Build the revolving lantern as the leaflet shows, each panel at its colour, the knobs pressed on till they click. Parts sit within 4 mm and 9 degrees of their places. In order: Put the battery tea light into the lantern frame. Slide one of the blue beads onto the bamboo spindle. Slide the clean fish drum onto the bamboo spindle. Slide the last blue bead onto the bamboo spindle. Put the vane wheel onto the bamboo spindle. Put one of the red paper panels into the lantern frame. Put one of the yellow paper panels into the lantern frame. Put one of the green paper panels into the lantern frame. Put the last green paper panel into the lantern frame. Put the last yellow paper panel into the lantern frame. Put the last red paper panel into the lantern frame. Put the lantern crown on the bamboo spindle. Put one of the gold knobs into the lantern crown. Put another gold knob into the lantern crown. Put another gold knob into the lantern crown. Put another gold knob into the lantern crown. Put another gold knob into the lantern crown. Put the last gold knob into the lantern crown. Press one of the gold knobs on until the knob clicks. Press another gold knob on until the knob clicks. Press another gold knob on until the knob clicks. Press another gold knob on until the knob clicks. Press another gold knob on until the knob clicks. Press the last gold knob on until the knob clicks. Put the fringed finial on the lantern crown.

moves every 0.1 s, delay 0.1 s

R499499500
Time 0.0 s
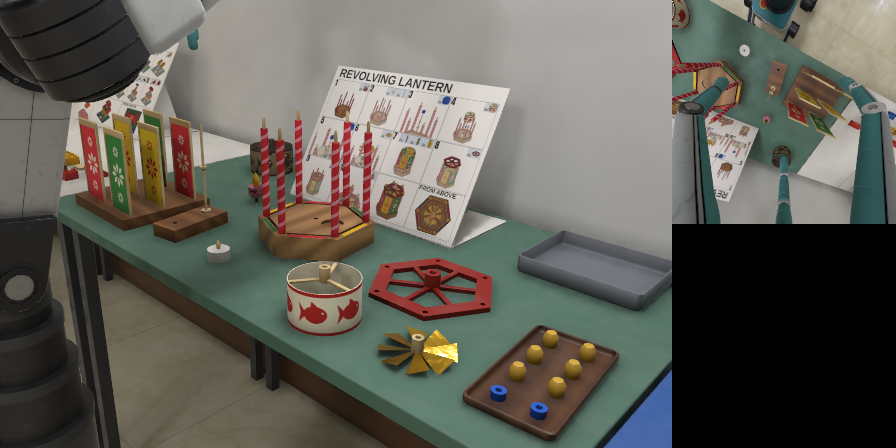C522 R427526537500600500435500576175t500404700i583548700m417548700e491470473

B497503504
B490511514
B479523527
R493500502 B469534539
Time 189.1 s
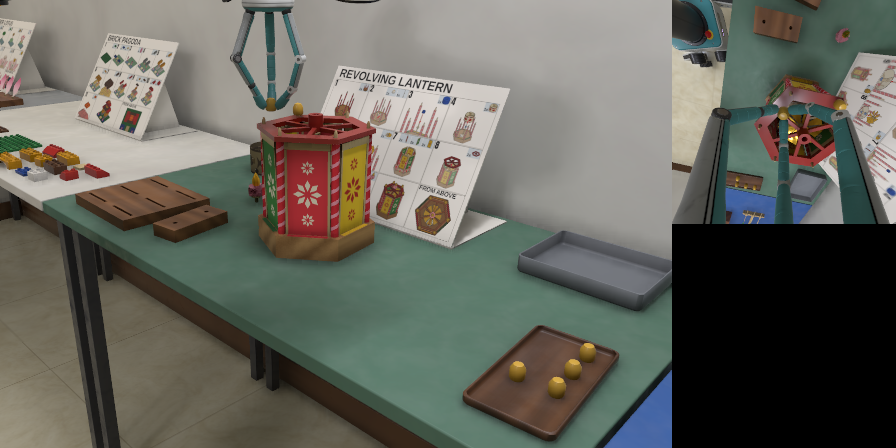C522 R475549517501600500583500556016t500484699i511507699m488506699e505492432

hold
R496500503501499500500
hold
hold
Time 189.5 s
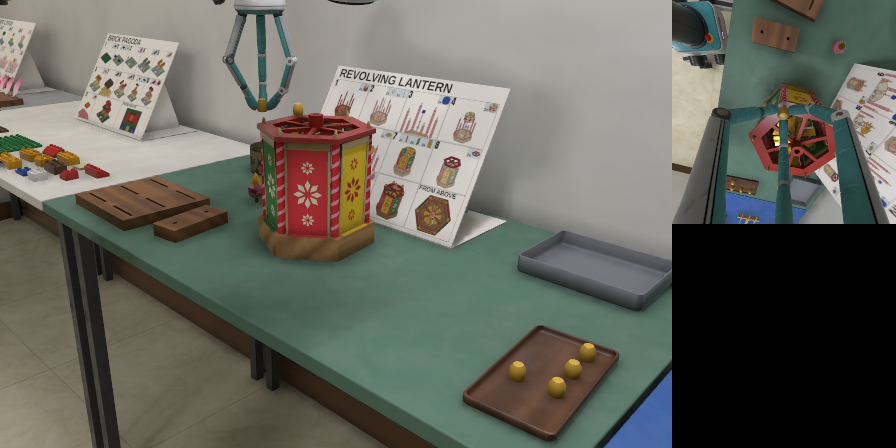C522 R470551522500600500581500558016t500484699i511507699m488506699e504493438

hold
R499499499
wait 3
R500502499
R501505499t500503499i495497498m506499498
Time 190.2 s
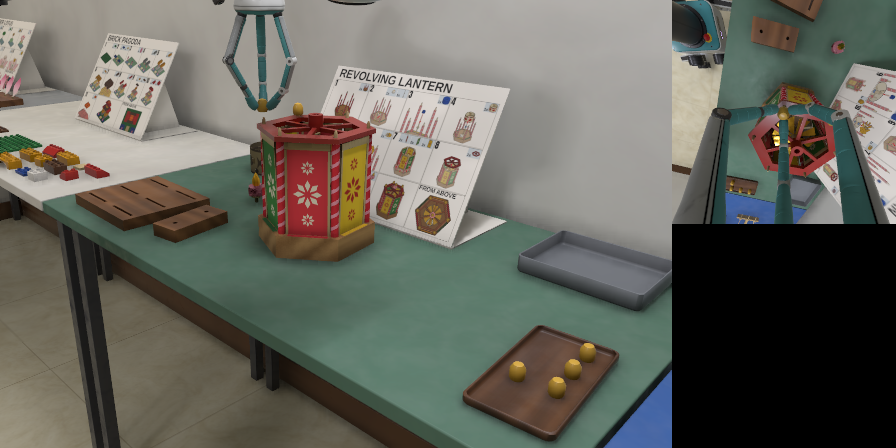C522 R470551522500600500581500558016t500484699i511507699m488506699e504493438

R501508499
R499509499
R498510499
R498509499
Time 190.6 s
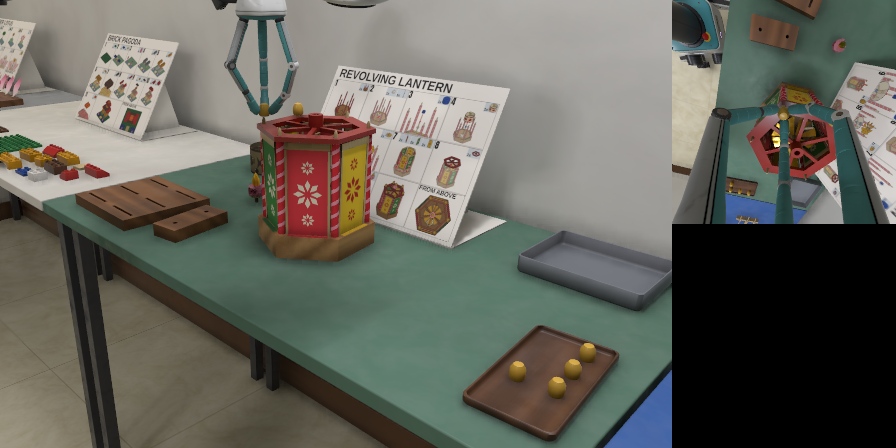C522 R471553522500600500581500558016t500484699i512507699m489507699e504494437

R499506500
hold
hold
Ri493498498m504498499
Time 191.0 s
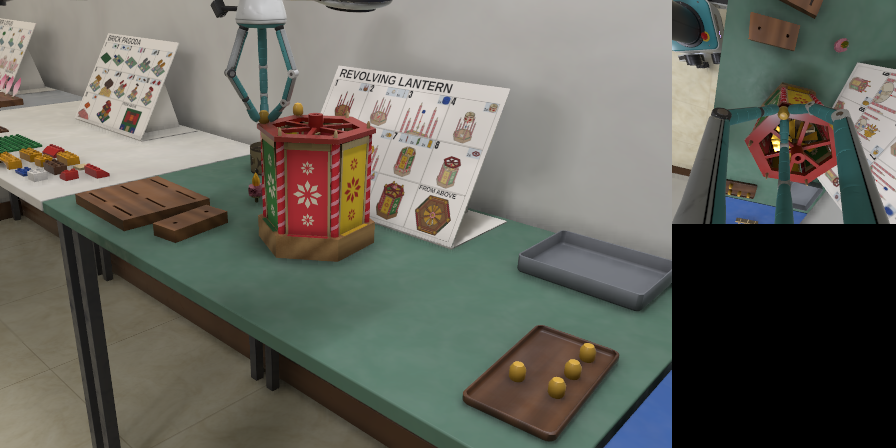C522 R471556522500600500581500558016t500484699i512507699m489507699e504495437

hold
hold
Rt500502499i497499499m502499499
R499498499t500499500i501500500m501500500
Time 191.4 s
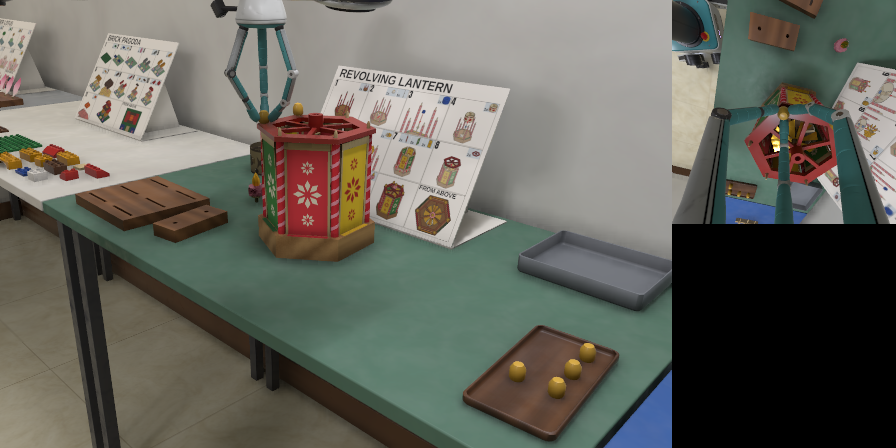C522 R471556522500600500581500558016t500484699i512507699m488507699e504495437

Rm500501500
Rt500498500i502501500m499501500
Rt500498500i502501500m498502500
R498497499t500497500i502502500m497502500
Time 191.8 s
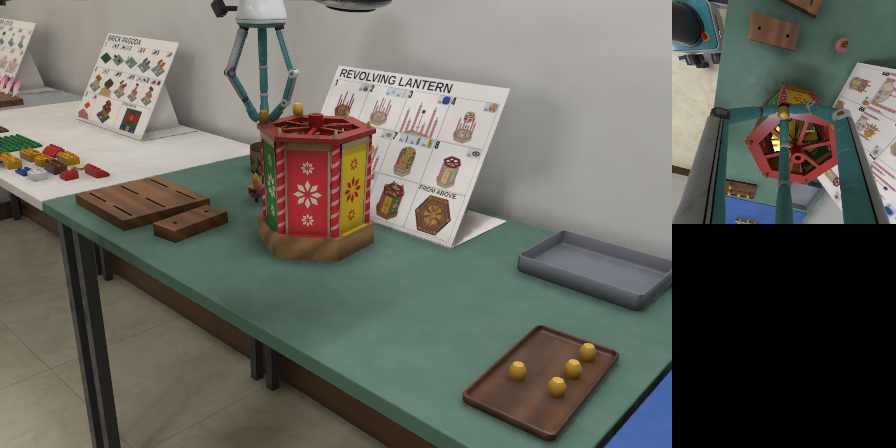C522 R471556522500600500581500558019t500483699i514507699m488508699e504495437

R498492499t500492500i507505500m491505500e500494499
R499485499t500494500i507504500
R503479493
R509477485
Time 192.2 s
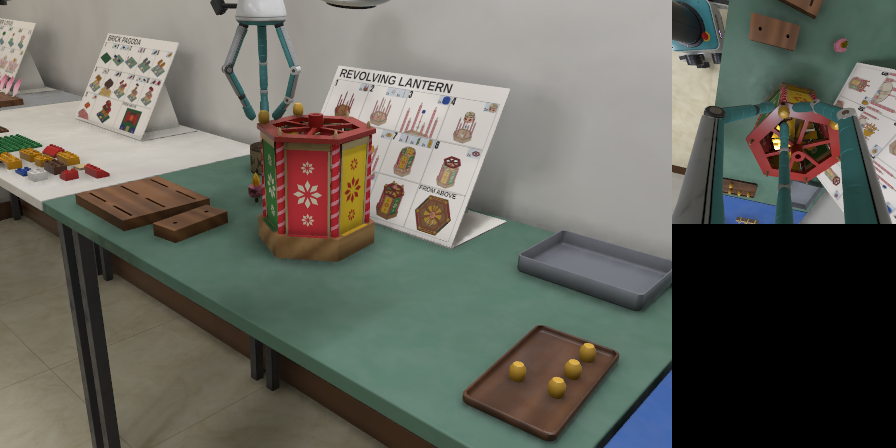C522 R471554522500600500581500558035t500475699i520512699m480512699e504493437

R520483470t500499500m499500500
R529491457499499500500t500499500
R536502446499499500500t500499500
R539508441499498500500t500500501
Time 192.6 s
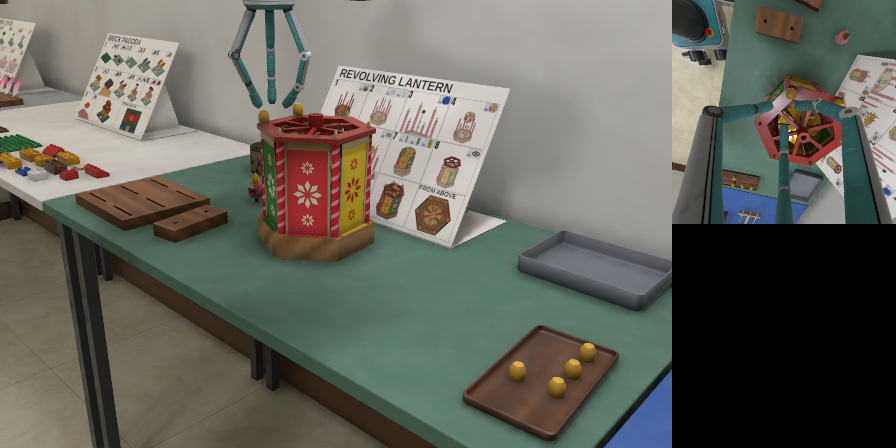C522 R476548514500600500581500558038t500474699i522512699m478513699e505492428

R540512440
R540514441
R540517442500499500500
R540520443
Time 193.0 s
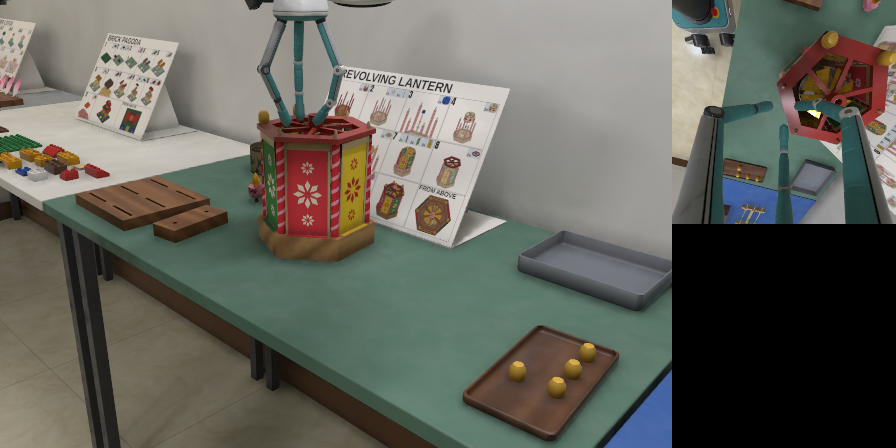C522 R488551497500600500580500560038t500474700i522512699m478513699e504492405

R540524445500498500500
R541526446
R541528447e481498451
R541528447499499499500
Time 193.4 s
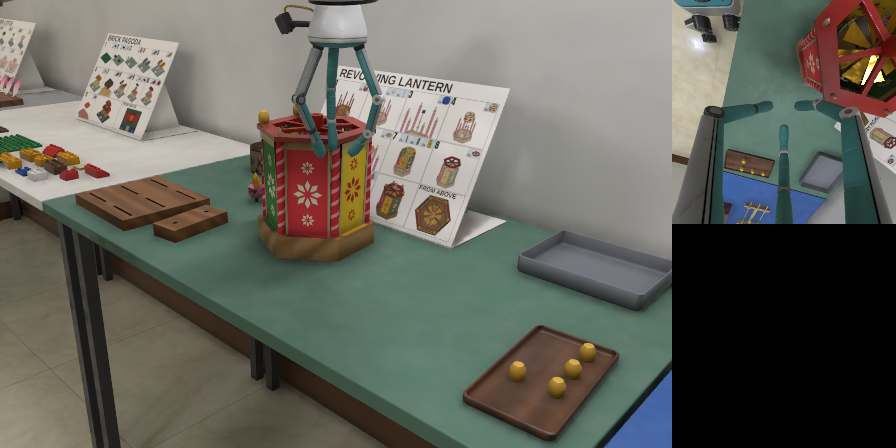C522 R503560477499600500579500561038t500474700i522512699m478513699e499491385

R541528447500499499500
R541529447
R541529447500499499500
R541529447
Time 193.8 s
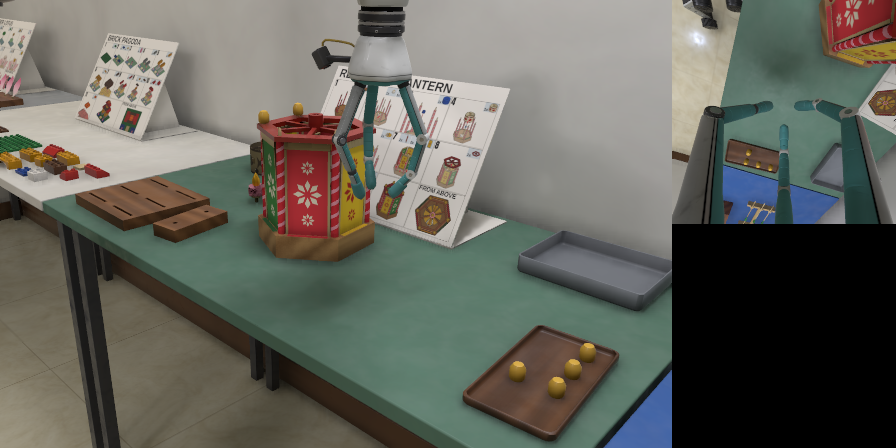C522 R515568461500600500578500562038t500474700i522512699m478513699e492490370

R542528448500499499500e485496478
R541529447e488499483
R541529447500498500500e490501486
R541529447
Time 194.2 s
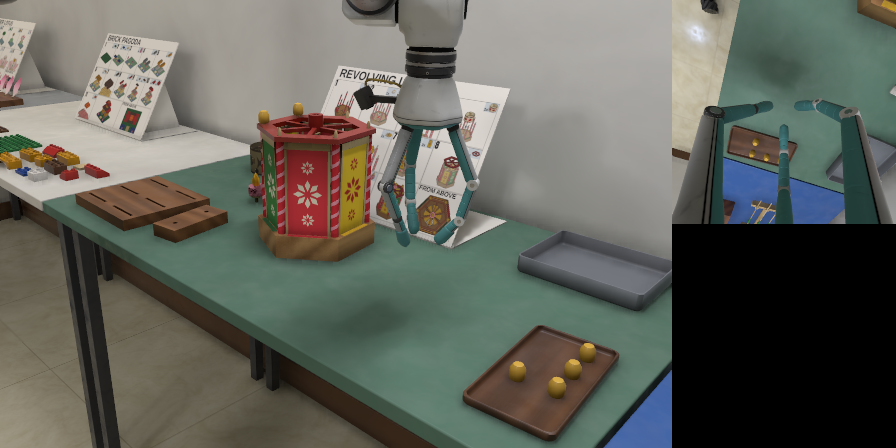C522 R529578444500600500578500563038t500474700i522512699m478513699e486488362

R541529448
R541530449500499499500
R539530451
R535529455
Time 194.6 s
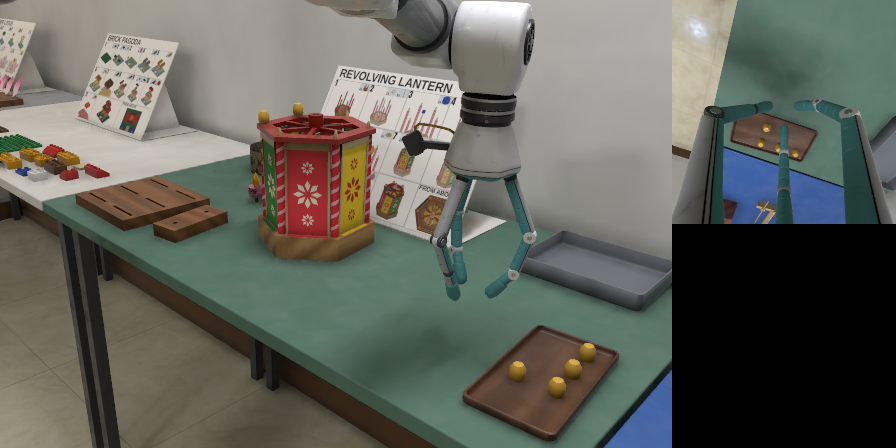C522 R544590425499600500577501564038t500474700i522512699m478513699e484488360

R527524465499499499500
R518518476e505506507
R509510487
hold
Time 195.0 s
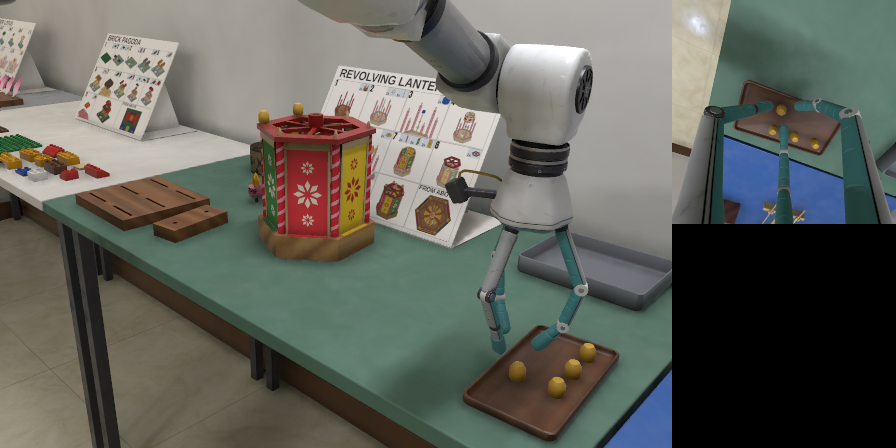C522 R554599412499600500576501565038t500474700i522512699m478513699e486488361

hold
hold
hold
hold
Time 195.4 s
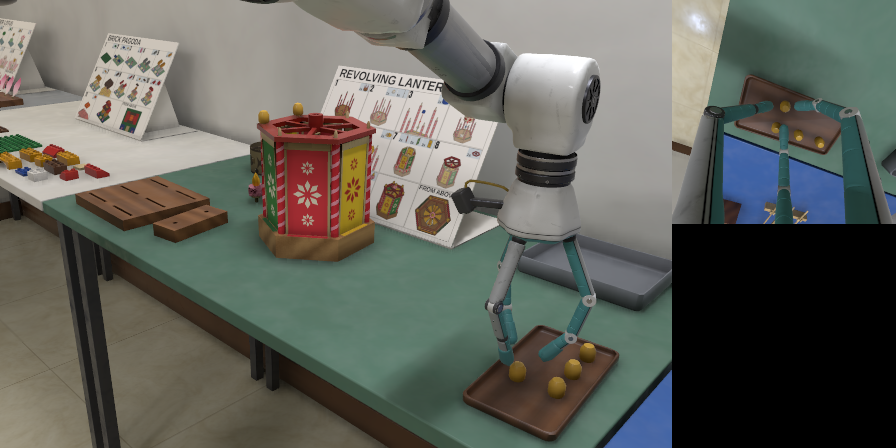C522 R555600410500600499576501565038t500474700i522512699m478513699e486489361

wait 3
R499508501t500506499i496498500m504498500
R499517501t500506499
R499521502t500504500m504498500
R499518501t500502500i497498500m503498500
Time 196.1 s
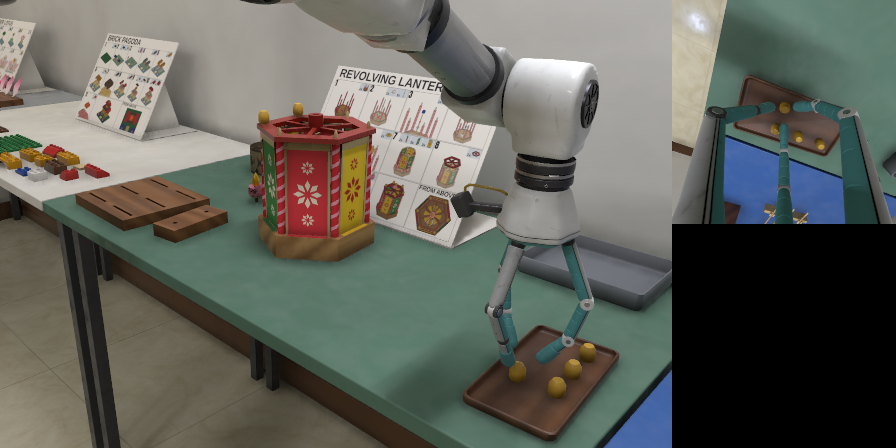C522 R555602410500600499576500565031t500479699i519511699m481511699e486489362

R498511500t500505499i494496498m506496498
Rt500501500i499499500m501499500
Rt500499501i502501501m499501501
Rt500497501
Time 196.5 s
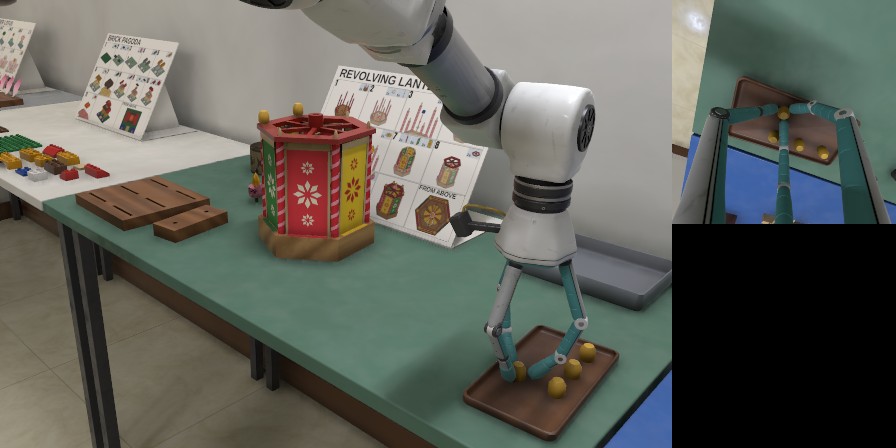C522 R555608411500600499576500565021t500483699i514508698m486508698e488490364

hold
hold
Rt500505500i495498500m504497500
hold
Rt500505500i495498500m504497500
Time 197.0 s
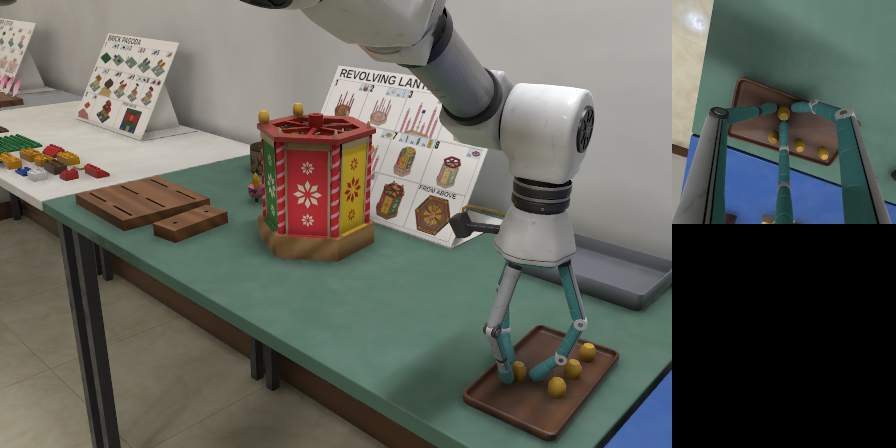C522 R555608411500600499576500565027t500480700i517510700m484510700e488490364

Rt500504499i496497499m505497499
Rt500506498i493496497m508496497
Rt500505498
R498495500t500506498i492496497m508496497
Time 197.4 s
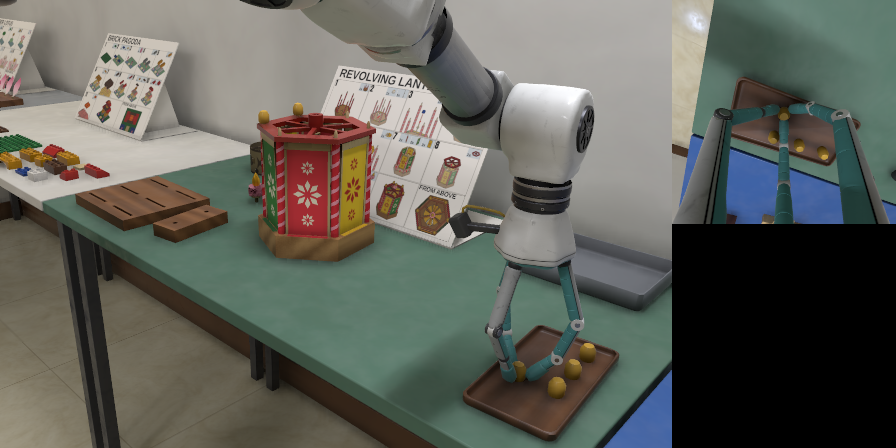C522 R555608411500600499576500565016t500486699i512507699m488507700e488490364

R498489501i493496498
R496481506t500505499
R493473515
R488468528
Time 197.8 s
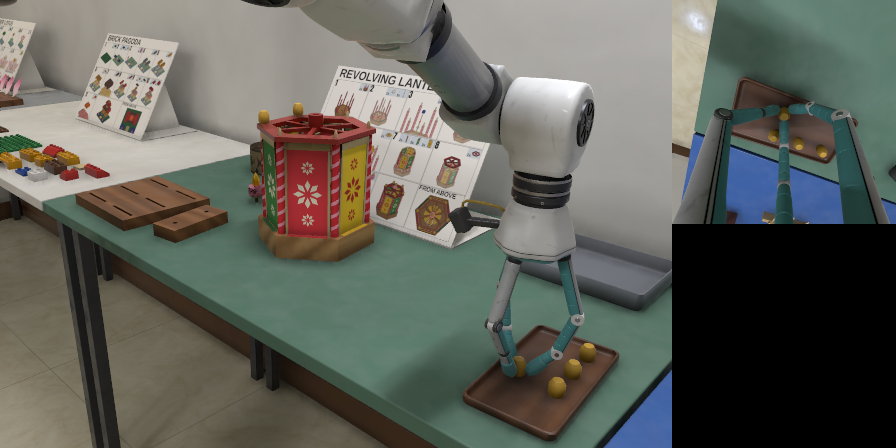C522 R555605411500600499576501565015t500487699i512507699m488507699e487490363

R483464540
R479464550e505505507
R477464555e509506513
R477465558
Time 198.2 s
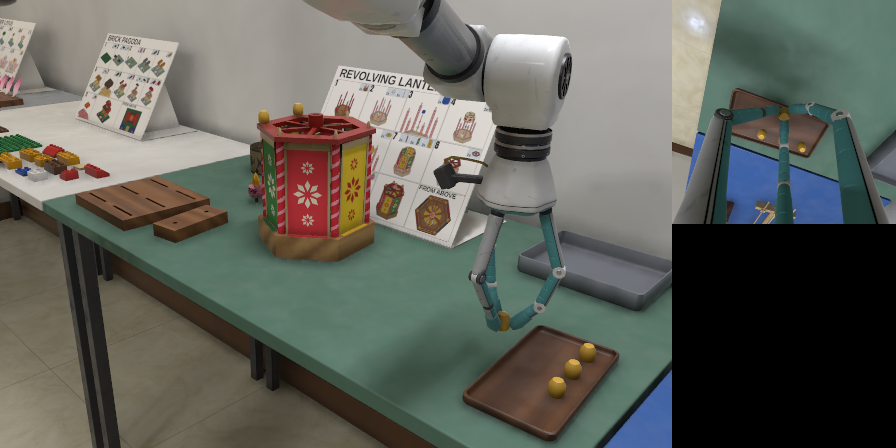C522 R551595422500600499576500565015t500486699i512507699m488507699e487489363

R476466559i492497498m507495498
R475467560
R475468559
R476468559
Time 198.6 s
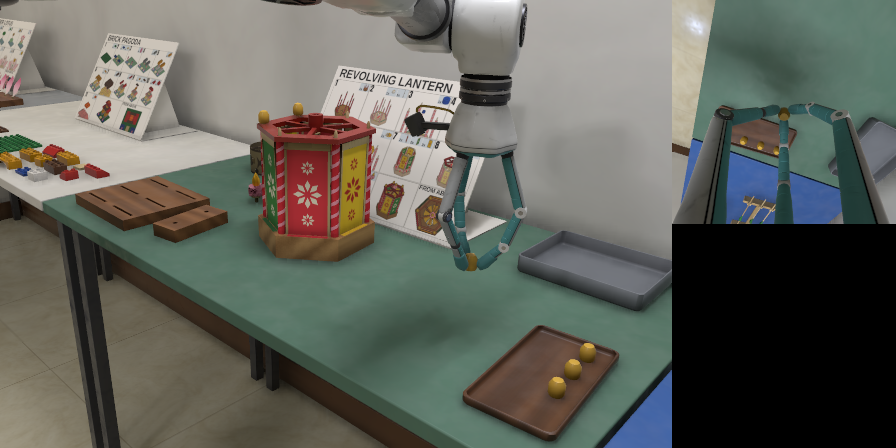C522 R544584442500600499576500565015t500487699i512507699m488507700e491490369

R476468559t500504499i494497498
R476467559m507496498
R475467559501500500500i495498498
R475467559t500503499m506497498
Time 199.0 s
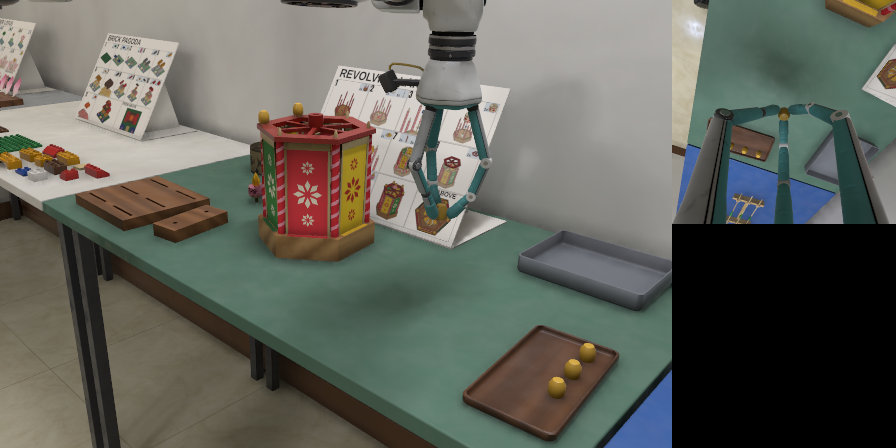C522 R538575459500600499576500565015t500486699i512507700m487507700e496492379

R476468559
R476468559i496498499
R476468559t500504499i495498499e513500551
R475468559i494497498m507496497e511496553
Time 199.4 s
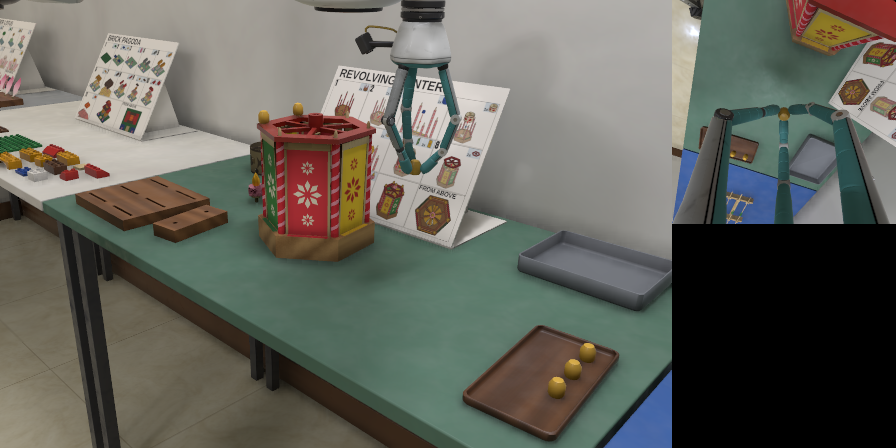C522 R530564481500600500576500565016t500486699i512508699m487507700e502493393

R475468559e508495555
R474470559t500503499i495497498m506497498
R473474560
R472479561
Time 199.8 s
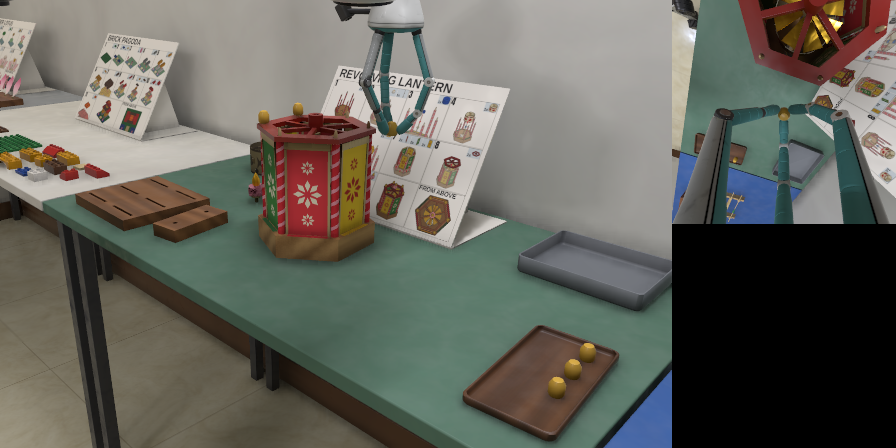C522 R522554501500600500576500565015t500486699i512507699m488507700e505492411

R471485562t500505499i493498498m507496498
R471492561m508496497
R471498559i493497498
R475502549t500503499i494497498m507496498
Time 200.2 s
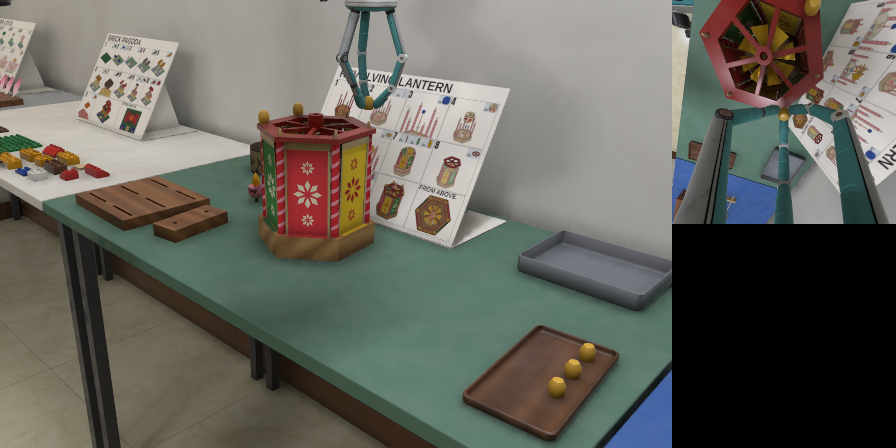C522 R514549521500600500576500565015t500487700i512508699m487507700e505491431

R481505536t500502499i496498498m505497498
R488505522i497499499
Rt500502499m504498498
Rt500504499i494497499m507496498
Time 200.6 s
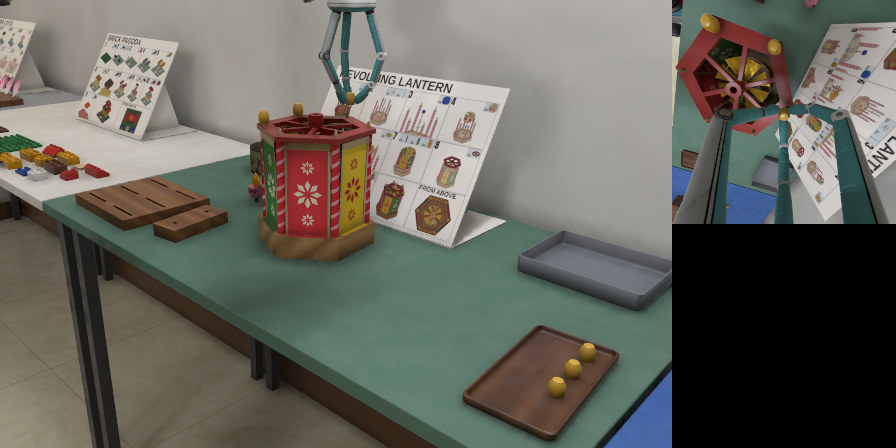C522 R507550536500600499576500565016t500486699i512508699m487507700e502492445

Rt500505498i493496497m508496497
hold
hold
Ri493497498
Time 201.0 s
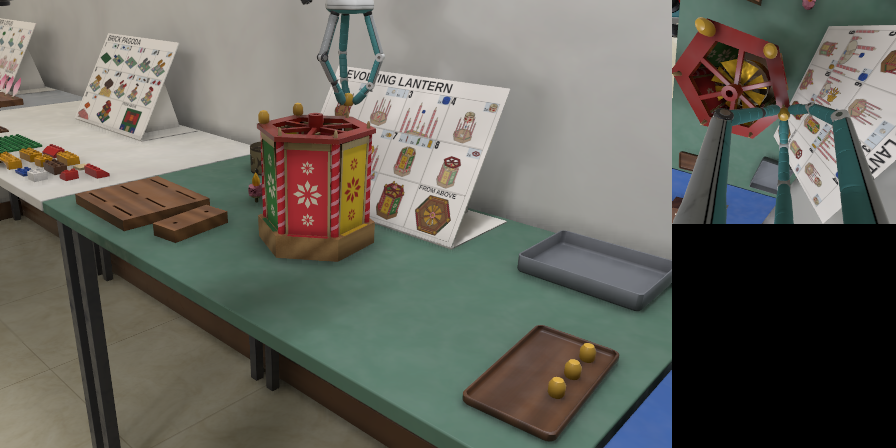C522 R507551537500600500576500565015t500487699i512507699m488507699e502492445

hold
Rt500504499
hold
hold
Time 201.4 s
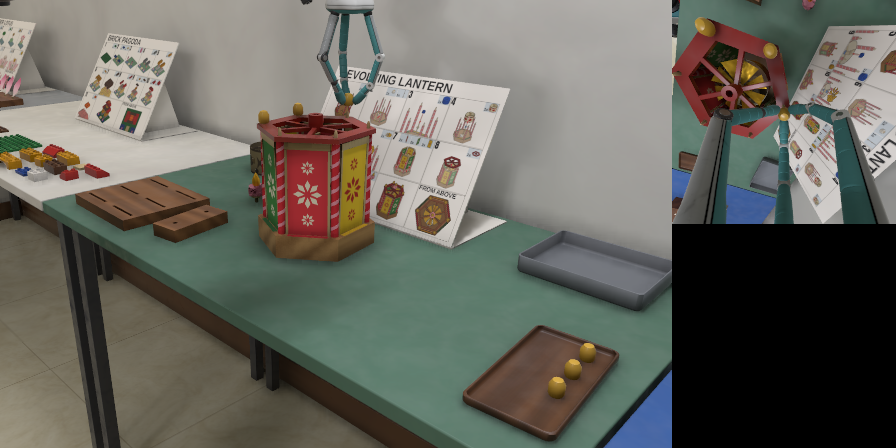C522 R507551537500600500576500565015t500487699i512507699m488507699e502492445

R497502499
R497505499e500500500
R497508499
R498509499
